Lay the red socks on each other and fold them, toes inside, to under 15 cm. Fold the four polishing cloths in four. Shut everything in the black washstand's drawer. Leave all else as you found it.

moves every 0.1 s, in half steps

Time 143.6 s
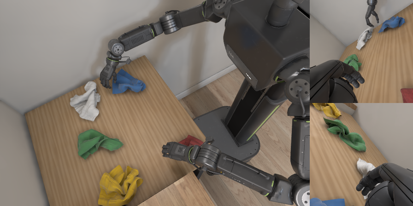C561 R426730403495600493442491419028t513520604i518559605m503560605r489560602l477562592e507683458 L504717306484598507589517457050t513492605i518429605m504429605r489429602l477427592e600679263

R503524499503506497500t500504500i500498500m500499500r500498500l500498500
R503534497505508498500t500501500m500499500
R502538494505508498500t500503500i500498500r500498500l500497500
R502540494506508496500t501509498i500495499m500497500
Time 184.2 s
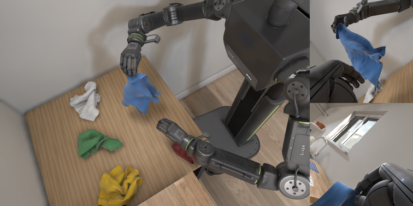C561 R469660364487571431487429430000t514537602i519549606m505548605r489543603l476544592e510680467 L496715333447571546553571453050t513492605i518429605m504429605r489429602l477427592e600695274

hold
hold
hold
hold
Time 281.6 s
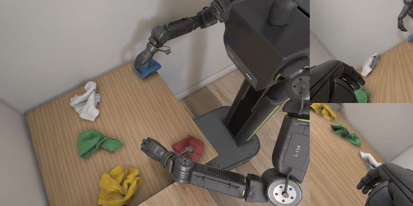C561 R469723417486599491421483441035t513515604i518563605m504563605r489564603l477565592e553698477 L482715312469589534572545447038t513484604i517434605m503434605r489432602l477430592e583680266

R469496360491486507500 L518498488
R469500355490486509500 L517498490497494497500
R470502353490486509500 L516498492497496497500
R470502353492486510500 L517498490497494497500
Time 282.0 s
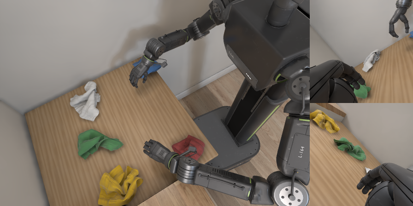C561 R464723394483598485426478436035t513515604i518563605m504563605r489564603l477565592e542705463 L485715310470590531575542449043t513488605i517432606m503433605r489432602l477430592e585678264

R470502353492486510500 L516498492
R470502353492486510500 L516498492497494497500
R472504354492488510500 L516498492
R472504354492488508500 L516498492498496495500
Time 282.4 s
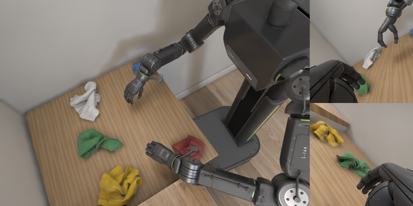C561 R459724371480596480432472432035t513515604i518563605m504563605r489564603l477565592e533709447 L487715308471591528577540451043t512488605i517432606m503433605r489432602l477430592e588677263

R472504354492488508500 L516498492498496495500
R473502361492488508500 L516498492497494497500
R479502398492490508500 L510498496499496497500
R489500442 L507498499
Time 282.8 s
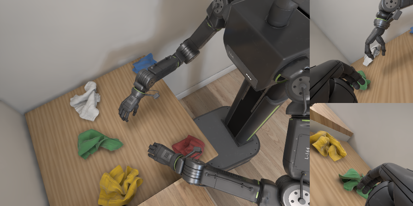C561 R454725352478595476437468430035t513515604i518563605m504563605r489564603l477565592e527708431 L489715307472592527579538452043t512488605i517432606m503433605r489432602l477430592e590675262

hold
hold
hold
R502498501500500500500
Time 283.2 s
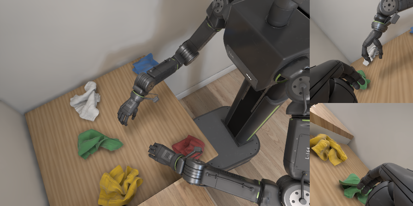C561 R453725346477594474439466429035t513515604i518563605m504563605r489564603l477565592e526708429 L490715306473592527580537453043t512488605i517432606m503433605r489432602l477430592e590675262

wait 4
R501500503 L502498505
hold
hold
hold
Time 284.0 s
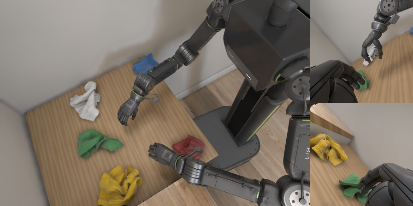C561 R453725346477594474439466429035t513515604i518563605m504563605r489564603l477565592e526708428 L490715307473592527580537453043t513488605i517432606m503433605r489432602l477430592e590675262

R499508491493508506500
R498516480488518513500e525512480
R498524469483524519500e536516471
R497526464483528521500r500499500e540518465
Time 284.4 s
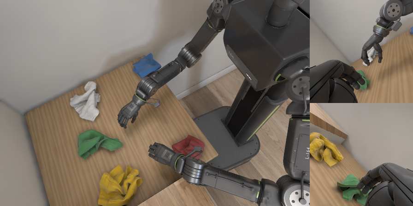C561 R452728343469591471435458437035t513515604i518563605m504563605r489564603l477565592e529710426 L490715307473592527580537453043t512488605i517432606m503433605r489432602l477430592e590675262

R498526462482528523500e546518452
R498526462483526521500e546516447
R501518472487518516500e516504476
R502510484e478492512
